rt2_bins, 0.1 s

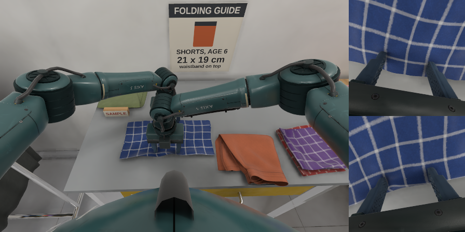R 418 26 797, 1 -1 -100, -2 -100 1, 70. L 542 26 796, 1 -1 -100, 0 100 -1, 70. Base. Head 0 48. Camera 108 0 1316, 67 0 -74, 0 -100 0

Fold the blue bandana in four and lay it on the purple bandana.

0 128 128 126 128 128 128 94 128 128 126 128 128 128 94 128 128 128 128 128
